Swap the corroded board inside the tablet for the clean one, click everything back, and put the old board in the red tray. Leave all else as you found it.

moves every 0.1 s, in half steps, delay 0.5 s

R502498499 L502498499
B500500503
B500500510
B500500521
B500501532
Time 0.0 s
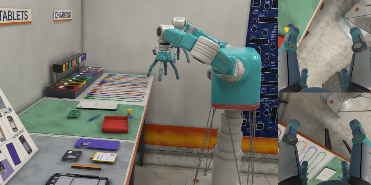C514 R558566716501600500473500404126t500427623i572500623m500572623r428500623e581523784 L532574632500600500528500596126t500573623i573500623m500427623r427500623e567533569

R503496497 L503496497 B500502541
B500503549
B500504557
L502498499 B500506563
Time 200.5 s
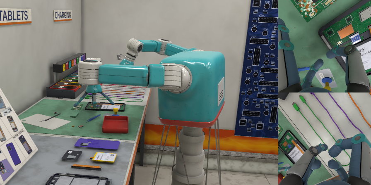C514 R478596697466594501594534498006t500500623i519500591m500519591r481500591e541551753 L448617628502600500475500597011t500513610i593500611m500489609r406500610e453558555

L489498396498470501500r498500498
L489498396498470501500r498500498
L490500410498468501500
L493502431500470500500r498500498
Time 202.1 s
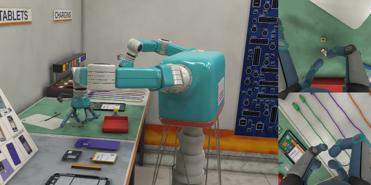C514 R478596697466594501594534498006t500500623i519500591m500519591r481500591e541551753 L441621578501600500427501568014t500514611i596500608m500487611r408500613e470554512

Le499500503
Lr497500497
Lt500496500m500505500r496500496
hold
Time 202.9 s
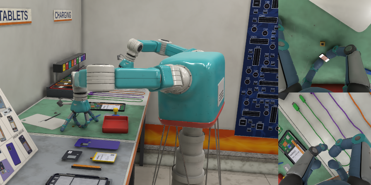C514 R478596697466594501594534498006t500500623i519500591m500519591r481500591e541551753 L441624578501600500427501568013t500513611i596500608m500487611r408500612e469554513

L502492499i496500503r499500499
L502480499t500498500i495500504m500503498
L500478500i496500503r499500499
L500486500i496500503r499500499
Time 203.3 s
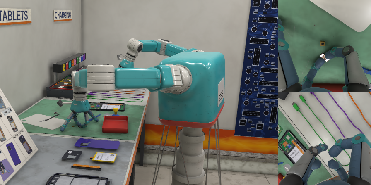C514 R478596697466594501594534498006t500500623i519500591m500519591r481500591e541551753 L441623578501600500427501568006t500510611i596500608m500491612r408500612e469554513

hold
Lm500502499
hold
L504490511500506500500
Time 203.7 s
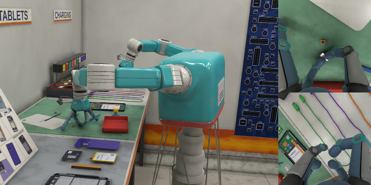C514 R478596697466594501594534498006t500500623i519500591m500519591r481500591e541551753 L441621578501600500427501568004t500510611i592500612m500493610r409500613e470553512

L507478532500520500500
L509474558499530498500
L512484583501532497500
L514492597502532499500
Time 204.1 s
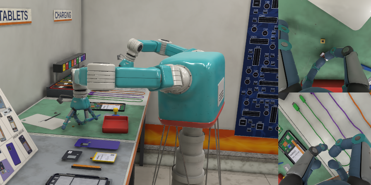C514 R478596697466594501594534498006t500500623i519500591m500519591r481500591e541551753 L441620578501600500427501568003t500509611i589500614m500493610r411500614e470552512

L515496599500534500500
L515496599500534500500
L515498599502532499500
L515498599502532499500
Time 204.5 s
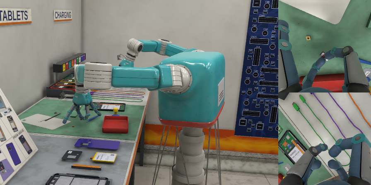C514 R478596697466594501594534498006t500500623i519500591m500519591r481500591e541551753 L443617590502600500441501581003t500509611i589500614m500493610r411500615e464554521

L515498599503532501500
L517498598503532501500
L516498596502532499500i501500500
L514500584502532499500
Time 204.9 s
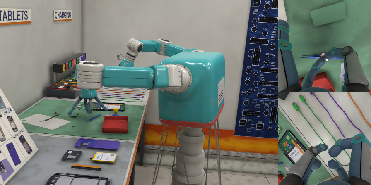C514 R478596697466594501594534498006t500500623i519500591m500519591r481500591e541551753 L446617612503600500463501593003t500509611i589500614m500493610r411500615e456557540

L511504564500532500500
L507506538500524500500i501500499
L503502516502512499500i502500498
hold
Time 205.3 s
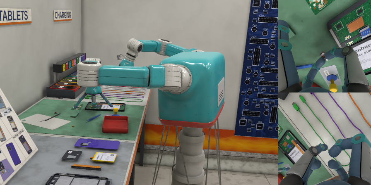C514 R478596697466594501594534498006t500500623i519500591m500519591r481500591e541551753 L450617634503600500487500599003t500509611i589500614m500493610r411500615e453560561

hold
hold
L499508498499494503500
L499518498499490503500
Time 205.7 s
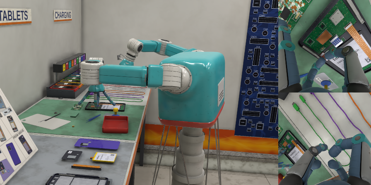C514 R478596697466594501594534498006t500500623i519500591m500519591r481500591e541551753 L451618644503600500505500600003t500509611i590500614m500493610r411500615e454561570

L500516500
L500508500
L501508497
L501508497
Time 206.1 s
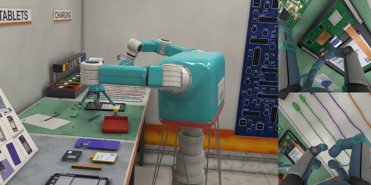C514 R478596697466594501594534498006t500500623i519500591m500519591r481500591e541551753 L451619643503600500503500600003t500509611i589500615m500493610r411500615e454561570

hold
Li503500498
Lt500500499m500500499
L501502497t500503500i506500495m500496500r495500496
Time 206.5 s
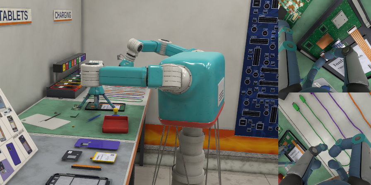C514 R478596697466594501594534498006t500500623i519500591m500519591r481500591e541551753 L451622643502600500501500600003t500509611i589500615m500493610r411500614e454563570

Lt500504501m500494501
Lt500504501m500493501r495500496
Lt500504502i503500497m500493502r496500497
L502496499i503500497m500494502r497500497
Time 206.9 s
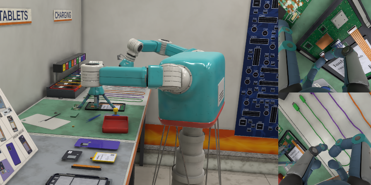C514 R478596697466594501594534498006t500500623i519500591m500519591r481500591e541551753 L451622643503600500501500600003t500509611i590500614m500493610r410500614e454563570

L502482499t500501500i503500497m500494503r498500498
L502466499i502500498r498500498
L502472499m500500501
L502488499m500502500
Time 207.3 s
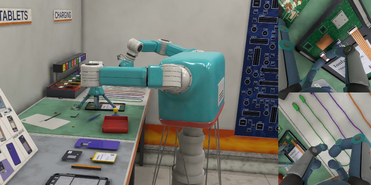C514 R478596697466594501594534498006t500500623i519500591m500519591r481500591e541551753 L451622643503600500501500600011t500513611i593500611m500489609r406500610e454563570

Li502500498
Li504500496m500502499
L499496498500496500500t500501500m500499499
L488494489500484500500
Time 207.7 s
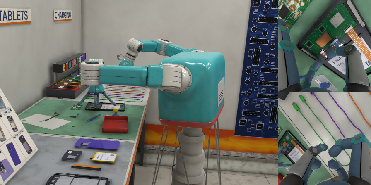C514 R478596697466594501594534498006t500500623i519500591m500519591r481500591e541551753 L451618643502600500501500600017t500514611i592500612m500484612r406500610e454561570

L473492478500472500500m500499500
L464492468500468500500e497488473
L455494463498466501500
L453494461498466501500
L452498459500466500500
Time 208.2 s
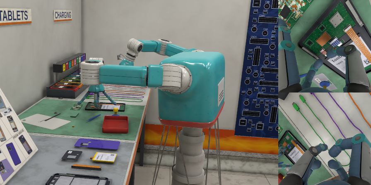C514 R478596697466594501594534498006t500500623i519500591m500519591r481500591e541551753 L450618643503600500498500600016t500515611i592500612m500486611r406500610e454561569

L452498459501466502500
L453496461499466503500
L453496461498466501500
L453498461500466500500
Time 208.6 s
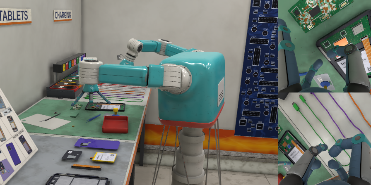C514 R478596697466594501594534498006t500500623i519500591m500519591r481500591e541551753 L441617636502600500473501596017t500515611i592500612m500485611r406500610e453559563

L452498459500466500500
L453496461500466500500
L453496461498466501500
L453498461499466503500
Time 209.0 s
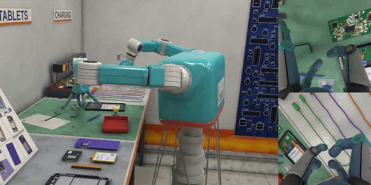C514 R478596697466594501594534498006t500500623i519500591m500519591r481500591e541551753 L430617628502600500449501586017t500515611i592500612m500485611r405500610e453559558

L453498461501466502500
L455498463500468500500
L464500468498468501500
L475502477498468501500
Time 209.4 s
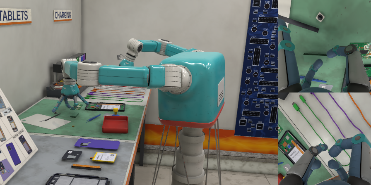C514 R478596697466594501594534498006t500500623i519500591m500519591r481500591e541551753 L419617619502600500428502570017t500515611i592500612m500485611r405500610e453559555

L488500489501480502500
hold
hold
L502496499
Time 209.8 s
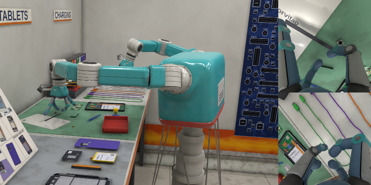C514 R478596697466594501594534498006t500500623i519500591m500519591r481500591e541551753 L409617611502600500413502549017t500515611i592500612m500485611r405500610e453559554

L502498499
L500510500
L500522500
L499522498
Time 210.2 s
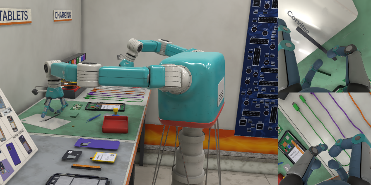C514 R478596697466594501594534498006t500500623i519500591m500519591r481500591e541551753 L406618609501600500408501538017t500515611i592500612m500485611r405500610e453560554

L500514500
L502508499
L502504499
Li504500496
Lt500496500m500504500r498500498
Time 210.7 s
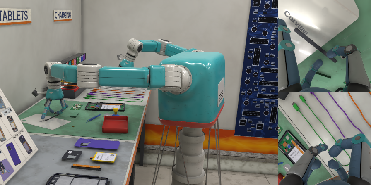C514 R478596697466594501594534498006t500500623i519500591m500519591r481500591e541551753 L406621609501600500408501538017t500515611i592500612m500485611r405500610e453562554

Lt500495500m500505500
Lt500495500m500505500
Lt500495500m500505500
Lt500495500m500505500
